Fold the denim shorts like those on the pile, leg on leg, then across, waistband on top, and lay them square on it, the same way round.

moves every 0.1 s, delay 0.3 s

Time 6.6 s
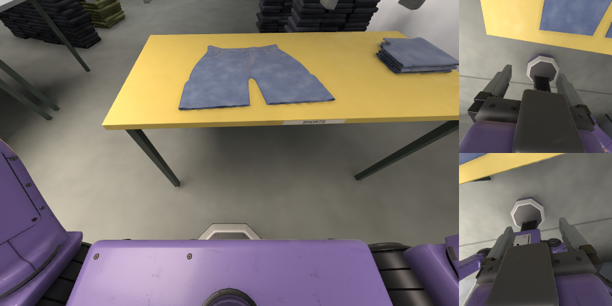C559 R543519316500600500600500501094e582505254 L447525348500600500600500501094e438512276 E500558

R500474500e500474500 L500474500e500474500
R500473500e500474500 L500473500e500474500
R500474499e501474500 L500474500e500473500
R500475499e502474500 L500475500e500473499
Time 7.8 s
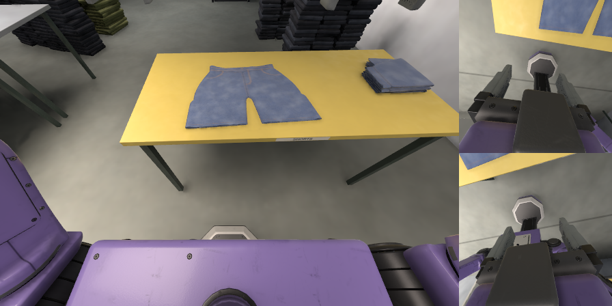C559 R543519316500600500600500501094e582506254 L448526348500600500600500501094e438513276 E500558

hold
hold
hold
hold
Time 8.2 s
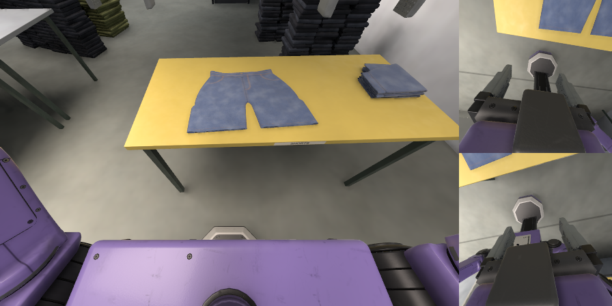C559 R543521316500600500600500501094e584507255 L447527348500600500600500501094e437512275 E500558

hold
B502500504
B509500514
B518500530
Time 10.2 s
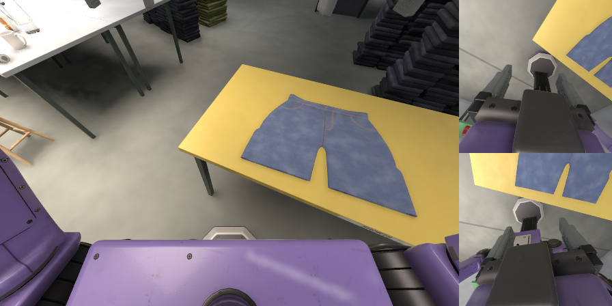C559 R543520316500600500600500501094e583507256 L447527348500600500600500501094e437512274 E500558

R503501502 B544497427
B546497424
B545497425
B543497429
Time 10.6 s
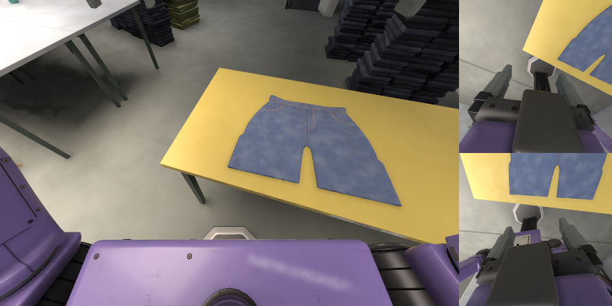C559 R543521316500600500600500501094e583507254 L448527348500600500600500501094e437512270 E500558

B538498436
B532498448
B523499462
B514499478
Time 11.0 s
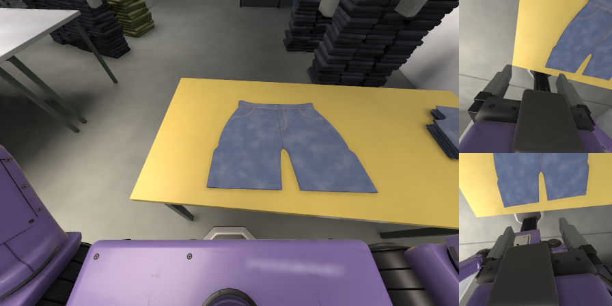C559 R543521316500600500600500501094e583507254 L448527348500600500600500501094e436512271 E500558

R498498497 L498498496
hold
L497499497
hold
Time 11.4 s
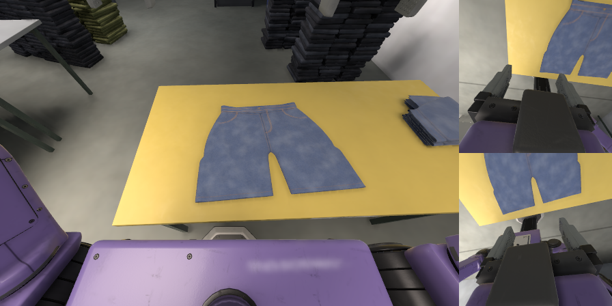C559 R543521315499600500600501501094e583507254 L448527348500600500600500501094e437512274 E500558

hold
hold
R500500500
hold
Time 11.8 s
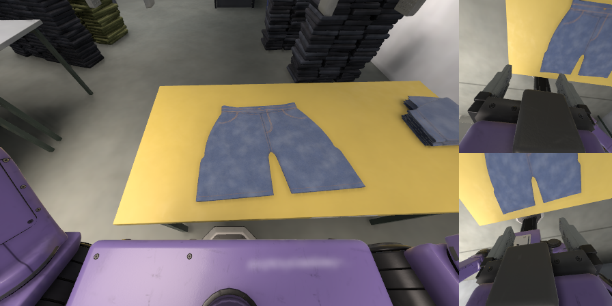C559 R543520316500600500600500501094e584507255 L448527348500600500600500501094e438512275 E500558

hold
hold
hold
B500500498
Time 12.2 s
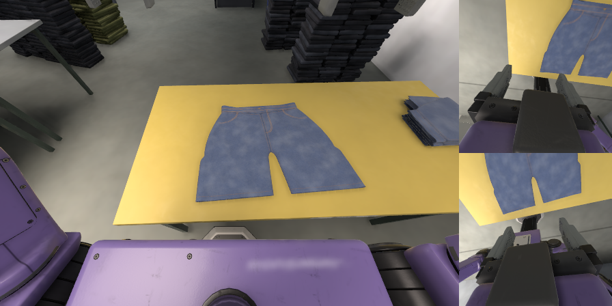C559 R543520316500600500600500501094e583507255 L448527348500600500600500501094e437512275 E500558

B500500490
B500500477
B500500463
R503500500 L503500500 B500500451
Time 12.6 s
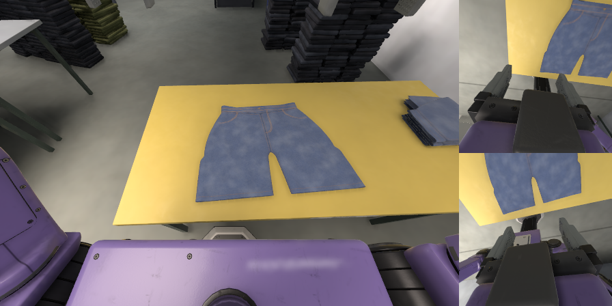C559 R543521316500600500600500501094e583507255 L448527348500600500600500501094e437512274 E500558

B500500441
R502500499 L502500500 B500500433
L501499500 B500500426
B500500422
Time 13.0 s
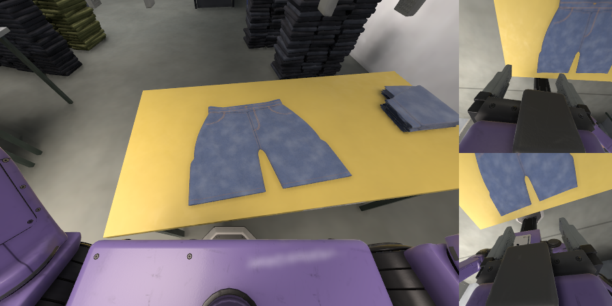C559 R543521316500600500600500501094e583507256 L448527348500600500600500501094e436512273 E500558

B500500420
L501500500 B499500420
B499500421
B500500426
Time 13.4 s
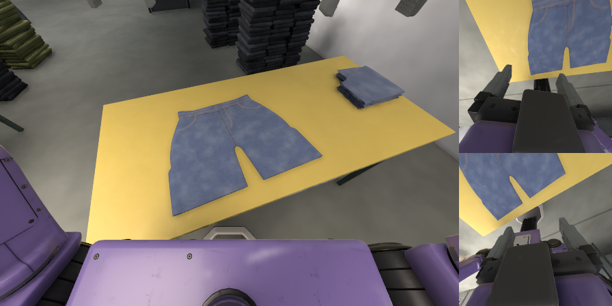C559 R543521316500600500600500501094e583507257 L448527348500600500600500501094e436512273 E500558

B500500433
L499500500 B500500442
B500500452
B500500464
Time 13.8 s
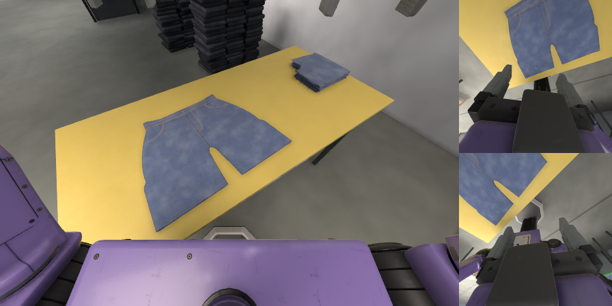C559 R543521316500600500600500501094e583507255 L448527348500600500600500501094e437512275 E500558

L498500499 B499500477
R498500500 B500500489
L497500499 B509500496
B524500496
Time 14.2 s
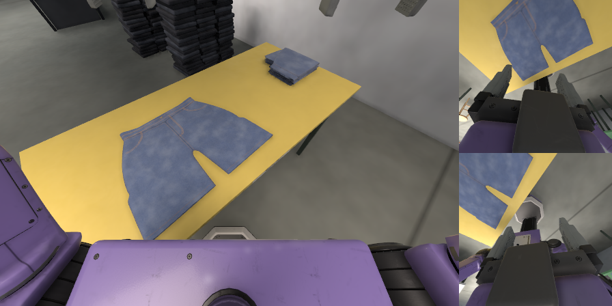C559 R543521316500600500600500501094e583507255 L448527348500600500600500501094e437512274 E500558

B538500494
B543500493
R501502507 B538500494
B524500496
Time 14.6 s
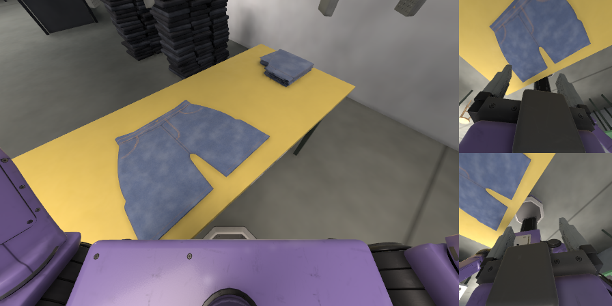C559 R543520316500600501600500501094e584507255 L448526348500600501600500501094e437512274 E500558

hold
hold
hold
hold
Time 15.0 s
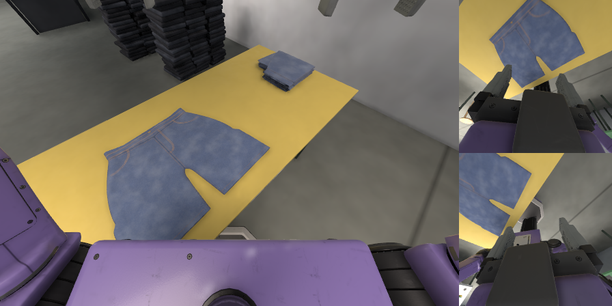C560 R543521316500600499600500501094e583507252 L447528347500600499600500501094e437512272 E500558

hold
hold
hold
hold
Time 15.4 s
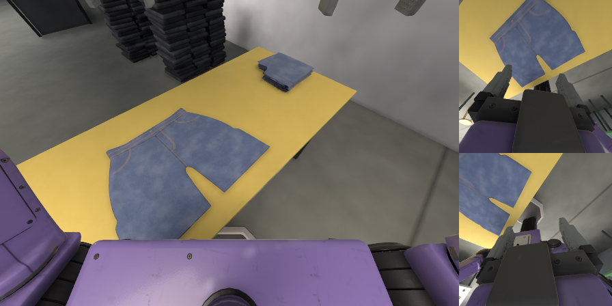C559 R543520316500600500600500501094e583507255 L448527348500600500600500501094e437512275 E500558

hold
hold
hold
R499507503500498500500 L499507504501498500500
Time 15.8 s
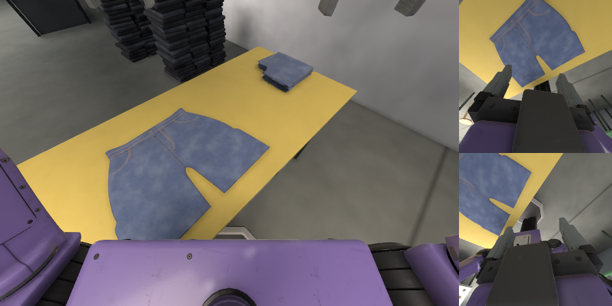C559 R543520316500600500600500501094e583507255 L448527348500600500600500501094e437512275 E500558

R497515504500497500497 L498514506502497501497
R496523506500495500500 L497521509502495502500
R496527508500494501500 L496524513503494502500
R496529510500493501500 L496528515503493502500
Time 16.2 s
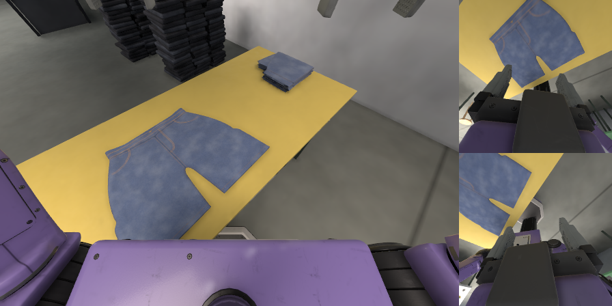C559 R543522316500600500600500502094e584507255 L447528348500600500600500502094e437512274 E500558

R495531510500493501496e518514517 L495530516504493502496
R494534510500492500500e517516519 L495532515504493502500
R494537511500492500500 L494533516505492502500
R494539512500491501500 L494535517505491502500
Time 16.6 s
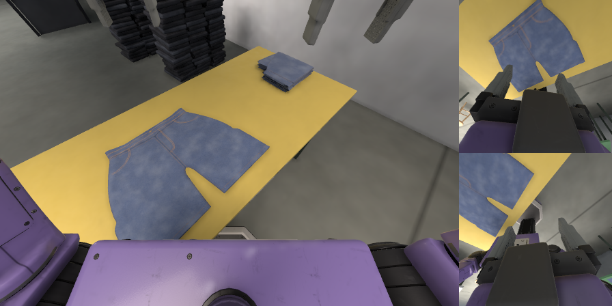C559 R542531319499600500600501509087e589510259 L446537352497600503600502509087e437511272 E500558

R494540512499491501495 L494537519505491503495
R494542513499490501500 L494539519505491503500
R493543513500490501500e511520521 L495540520505490503500
R493545514500490501500e511521522 L494541520505490503500
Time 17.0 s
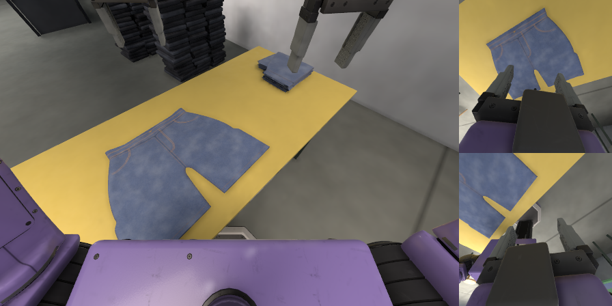C559 R539544323499600500598501519082e594516265 L444549358494600508598504519082e438510272 E500558

R493545513500490501495e510522522 L494542521505490503495
R493546514500490501500e507521521 L493542521505490503500
R493546514500490501497e505521520 L493543521505490503497
R492546514500490501500e503521520 L493543521506490503500
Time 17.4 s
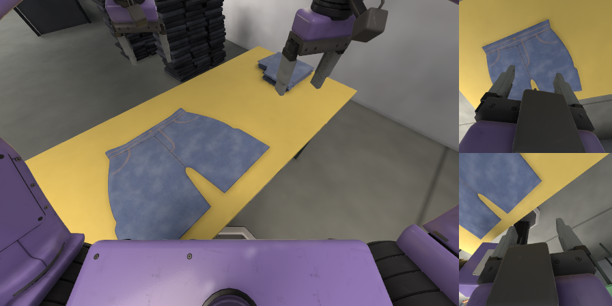C559 R537559327498600499595502530077e598522272 L442563365489599513595506531077e441512274 E500558

R493546514500490500500e502522520 L493543521506490503500
R493546514500490501500 L493542520506489503500
R493546513500489501495 L494542520505489503495
R493546513500489501500 L494542520505490502500
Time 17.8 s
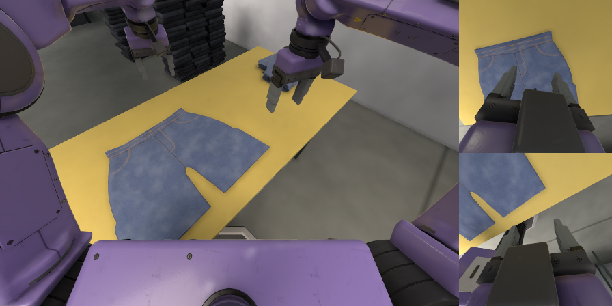C559 R535573332498600498591503540074e600529279 L440576371485598516591507541074e444515279 E500558

R493545513500490501500e498522518 L494541520505491502500
R493543513500491501500e497523518 L493539520505491503500
R493541513500491501496e497523517 L494539519505491503496
R494540512500491500500e495521516 L494537518505491503500
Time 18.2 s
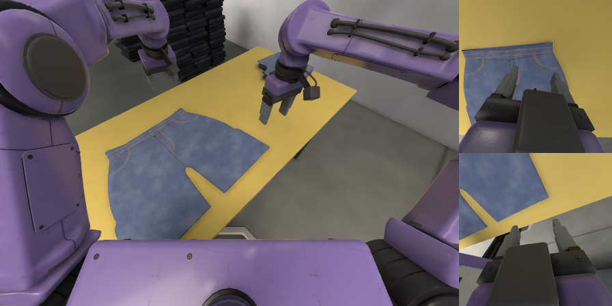C559 R532591337497600497585504553069e600537286 L437592379479596520584507554069e447521285 E500558

R494539512500491500500e495520514 L494536517505491502500
R494537511500492500500e494519513 L495533516505492502500
R494534510500492501496e495518511 L495532515504492502496
R495531509500493501500e495517510 L496529514504493502500
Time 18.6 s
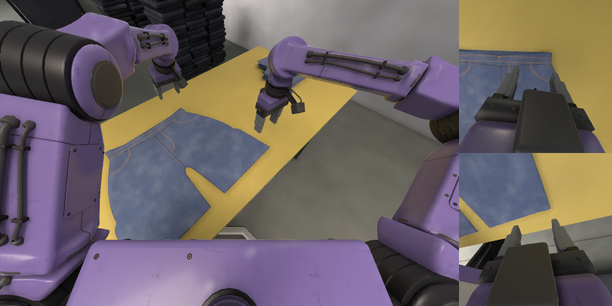C559 R530605341497600497578504562065e598544292 L435606386473594523577507563065e450529292 E500558

R496529509500493501500e495516509 L496527513503493502500
R496527508501494501500e496516508 L496524511503494502500
R496523507501495500500e495513507 L496521510503495502500
R497515504 L497514506
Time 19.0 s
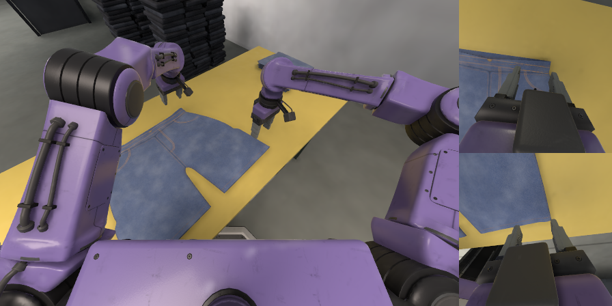C559 R528617345497600496572505569061e596551296 L433617391469592524571506570061e452538298 E500558

L499507503
hold
hold
hold
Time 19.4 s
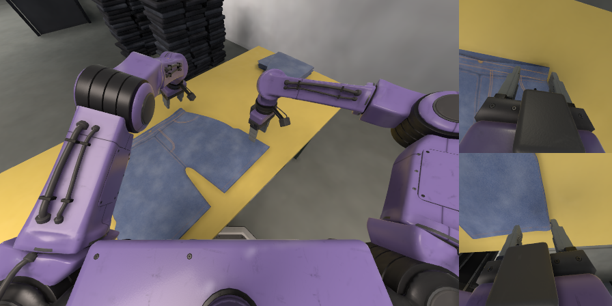C559 R527625347497600496568505573061e594555299 L432623394466591525567505574061e453545301 E500558

R501503500 L501503501
R501507500 L502507501
R502511500 L504511502
R502513500 L505512502
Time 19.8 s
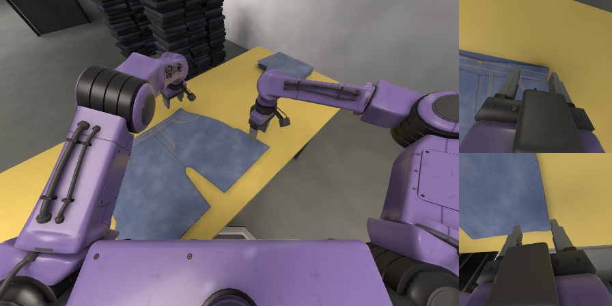C559 R527625347497600496568505573061e594556299 L432624394466591525567505574061e453546302 E500558

R503515500 L505514503
R503517499 L505516503
R503517499 L506517503
R502518499e501510502 L506518503
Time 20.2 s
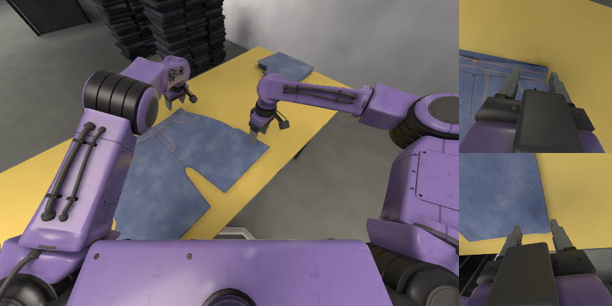C559 R527628347497600496568505573061e594557299 L433626395466591525567505574061e453548302 E500558

R501518500e501511502 L505517502
R501518500e501512502 L502518501
R500516500 L501517500
R500515500 L500516500
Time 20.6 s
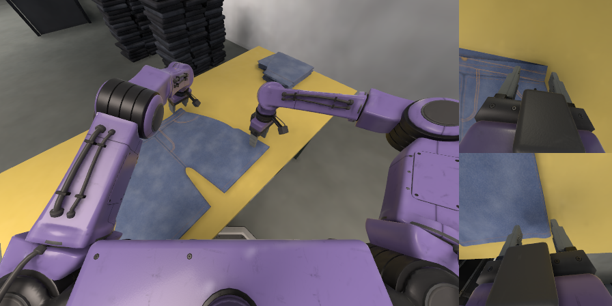C559 R528635347497600496568505573061e595559300 L435633396466591525567505574061e454553304 E500558

R500513500 L500513500
R500511500 L499511500
R500507500 L499507500
hold
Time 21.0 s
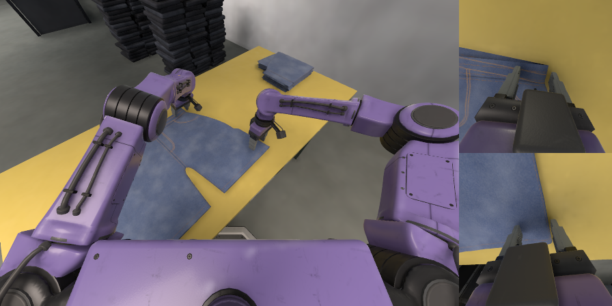C559 R528640347497600496568505573061e595563300 L436638396466591525567505574061e454556305 E500558

hold
hold
hold
R500502500499500500493 L500503500500500500493
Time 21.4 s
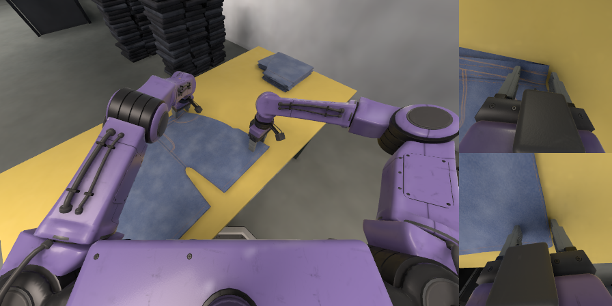C559 R528642347497600496568505573061e594564301 L436641397466590525567505574061e454558306 E500558

hold
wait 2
R500503500500500500490 L500503501500499499491
R500503500500500500490
hold
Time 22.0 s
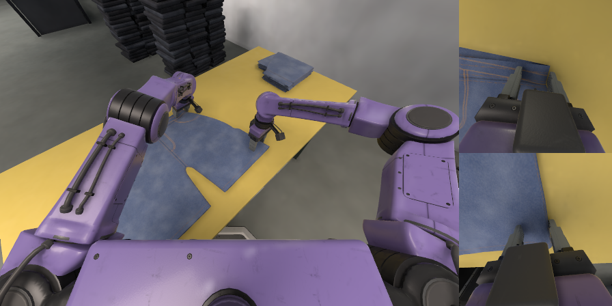C559 R528642348497600496568505573054e594564301 L436641397465590525567505574054e454558306 E500558

hold
R500503500500500500494 L500503501500500500493
hold
R501503501500499500492 L500504501500500500492
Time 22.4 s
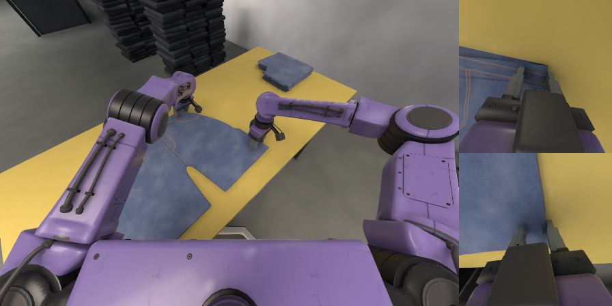C559 R528642348496600496568505573045e595564301 L436641397465590525566505575046e454559306 E500558

hold
hold
R501503501500500499500
R501503501500500499493 L500504501500500499493
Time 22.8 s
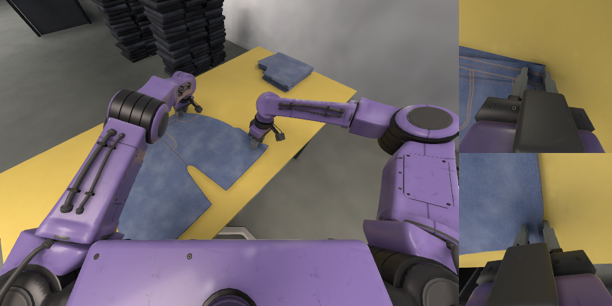C559 R528642347496600496568506573032e595564301 L436641397465590525566505575032e454559306 E500558

hold
hold
hold
R501503501500500499492 L500504500500500500493
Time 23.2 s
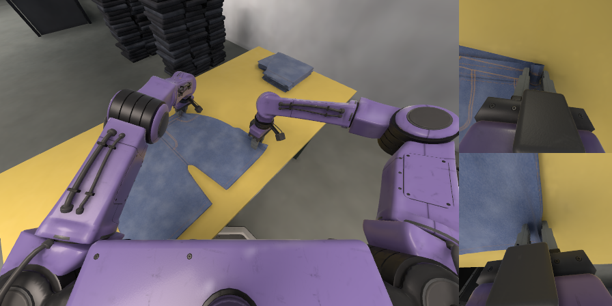C559 R528642348496600496568505573026e595564301 L436641397465590525566505575026e454559306 E500558

hold
L500504501
hold
R501503500499500500493 L500504501500500500493
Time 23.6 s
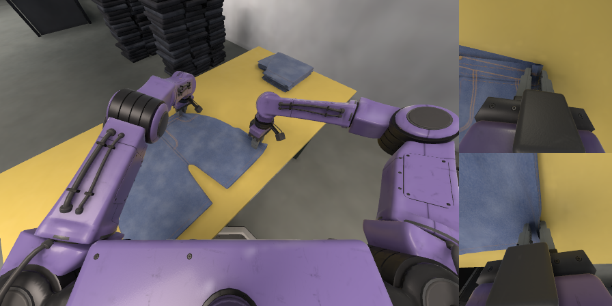C559 R528642348496600496568505573020e595564301 L436641397466591525566505575020e454559306 E500558

hold
hold
hold
R500503500500500499492 L499504501500500499493
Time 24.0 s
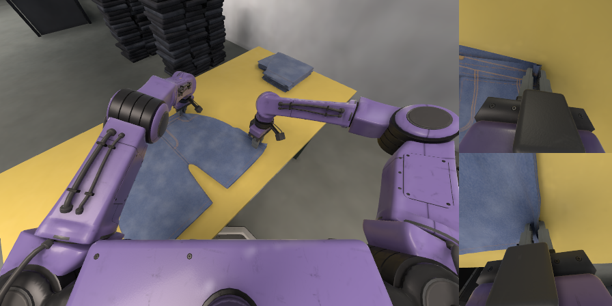C559 R528642348496600496568505573015e594564301 L436641397465590525567505574014e454558306 E500558

R500503500500500499492 L499504501500500499493
R501505500 L499505501
hold
hold
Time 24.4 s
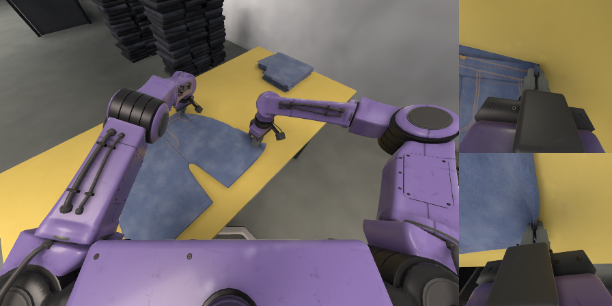C559 R528642348496600496568506573009e595564301 L436640397465590525567505574008e454558306 E500558

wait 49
R501496501 L500499501
R500487501 L500493501
R499479501 L500489501
R498474499e502490497 L499485500
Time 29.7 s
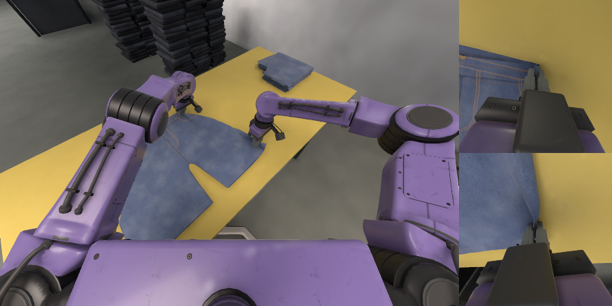C559 R528642348496600496568505573008e594564301 L436640397466590525567504574008e454558306 E500558

R497471497 L498482498
R496469495 L497481497
R494467494 L496480497
R492464492 L495481496
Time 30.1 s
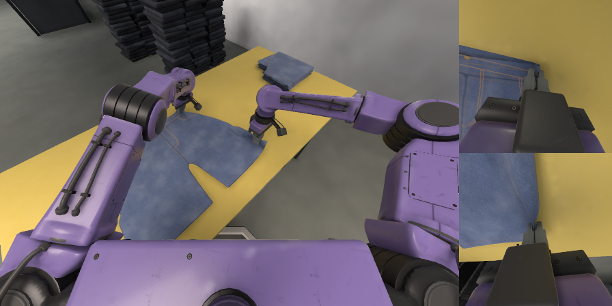C559 R528636347497600496568505573006e594561300 L436637396466591525567505574008e454556305 E500558

R490463489e498481495 L494479495
R488462487e497481495 L493478493
R485461484500500499500e495480495 L492477491
R483461482e493478495 L491477490501501500500
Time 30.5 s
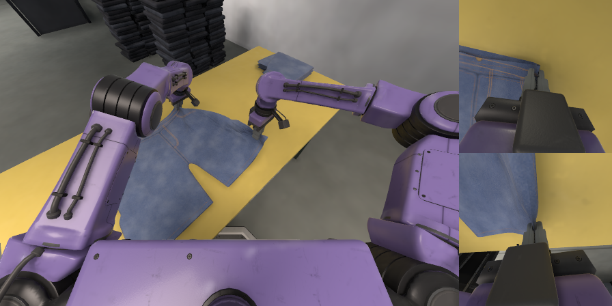C559 R526623345497600496568505573006e594555299 L434630395466591525567504574008e454550303 E500558

R480461479e491477495 L488477488
R477462477501500500500e489476494 L486478487
R474463474e487476494 L485479485
R472465471e485476494 L484480484
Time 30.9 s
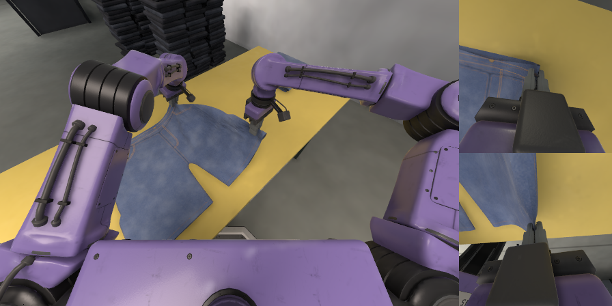C559 R521610340497600497568504573006e593548297 L432622392466590526567504574008e454543300 E500558

R469467469e482477495 L483481482500500499500
R468470467e480477494 L482482481
R466473465500501499500e477478494 L481484480501500498500
R465476464 L480486480502500498500
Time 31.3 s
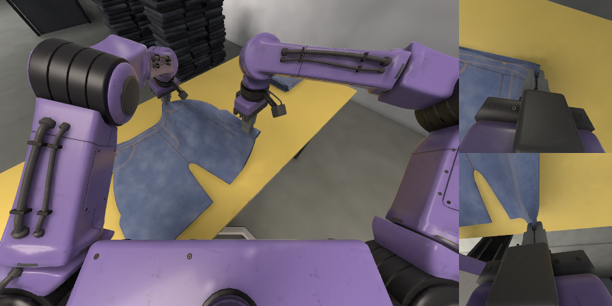C559 R513599332497600498568504573006e589540295 L427616388466590526567503574008e453535296 E500558

R464480463 L479488479503500497500
R463484462 L479490479504500497500
R463487462 L479492479504501496500
R464490462e472486495 L480494479504501496500
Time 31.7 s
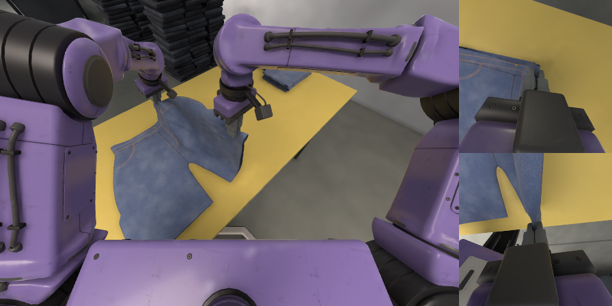C559 R500588319498600498569503572006e581532293 L420609380469591528568501574008e450526290 E500558

R464493464e471489496 L480496479503500496500
R465497465500500500500e471491496 L481497479503500497500
R467499467e471491495 L481499481503500497500
R469501467e472493494 L482500482503500497500
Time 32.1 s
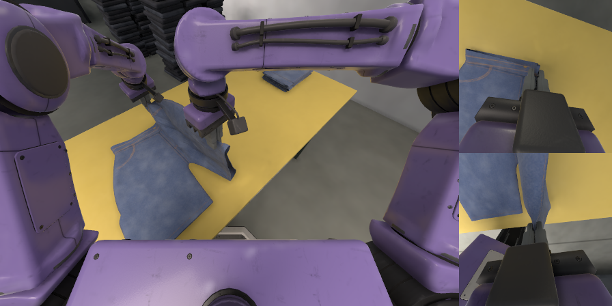C559 R487584305498600498569503572006e572525290 L413607373473591533568494573008e445519283 E500558

R471503469 L483501483503500497500
R473505472 L485502484503500498500
R476506475 L486503486502500498500
R479507478500500500500 L488503488502500498500
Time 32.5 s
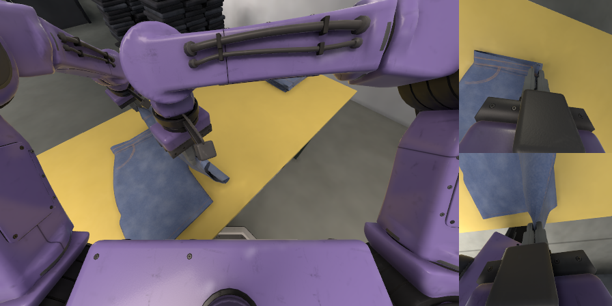C559 R476584294499600498569502572006e561522288 L407607366477590536568488573007e440514278 E500558

R482507481 L489503489502500498500
R484506484 L491503491
R489504489 L494502493501500499500
hold
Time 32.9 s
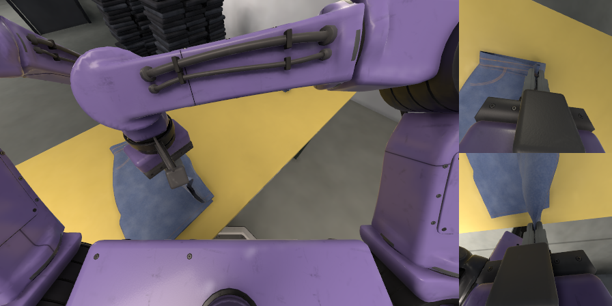C559 R468586285499600498569502572006e553520286 L402608361479590539568485572007e435512274 E500558

hold
hold
hold
L500500500
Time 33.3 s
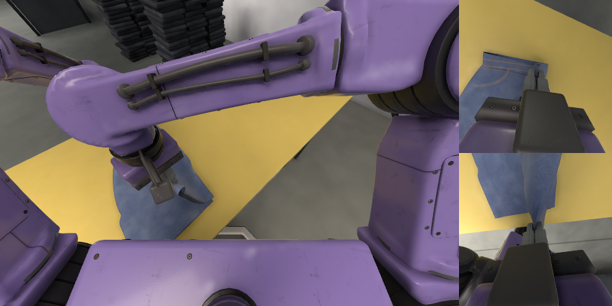C559 R464587282499600498569502572006e548520285 L400608359480589540568483572007e432511272 E500558

hold
hold
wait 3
R501499500 L501499501 B500500501
L502499502 B500500503
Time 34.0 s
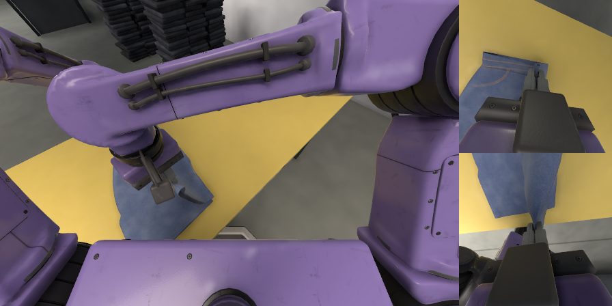C559 R464587282499600498569502572006e548520285 L400608359480589540568483572007e432511272 E500558

R502499500500501500500 L503500502 B500500506
R502500500 L503500502500501500500 B500500508
R502500501e502501503 L504500503 B500500510
R503500502500501500500e503501503 L507499505500502500500 B500500511
R504500502500502500500e504501502 L510500506500502500500 B500500513
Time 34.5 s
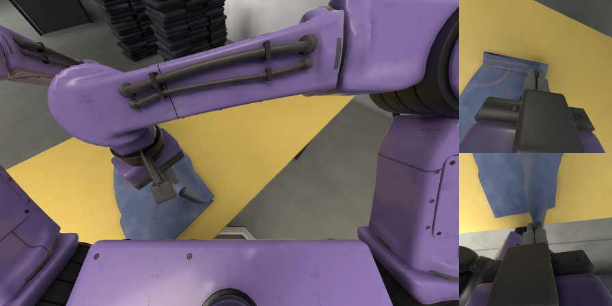C559 R465587282499600498569502572006e548520284 L401608360480590540568483572007e432511272 E500558

R506500503500503500500 L512500508500503500500 B500500514
R506499503500503500500 L514500509 B500500516
R507499503500503500500 L516499510500503500500 B500500517
R508500503500503500500 L518499511501503500500 B500500519
